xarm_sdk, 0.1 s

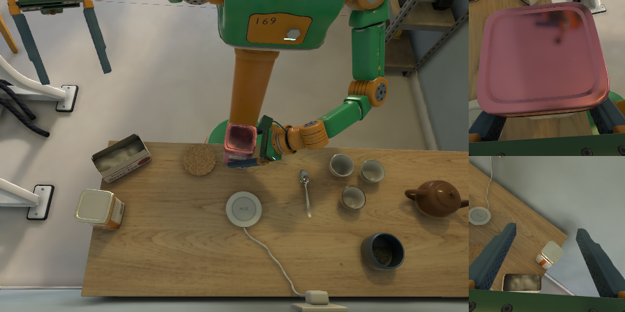R 340 -357 418, 79 28 -55, 47 -85 25, 80. L 327 -81 89, -11 -72 -69, -99 14 1, 73. Camera 642 -131 819, -38 6 -92, 0 100 7
right.set_servo_cartesian([339.7, -357.0, 417.9, 155.9, -53.0, 48.9])
right.set_gripper_position(850)
left.set_servo_cartesian([326.7, -80.9, 88.6, 179.0, -46.7, -97.4])
left.set_gripper_position(780)

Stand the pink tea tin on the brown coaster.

right.set_servo_cartesian([339.6, -356.9, 418.0, 155.8, -53.1, 49.1])
left.set_servo_cartesian([323.2, -131.1, 90.2, 179.9, -46.9, -101.0])
left.set_gripper_position(677)
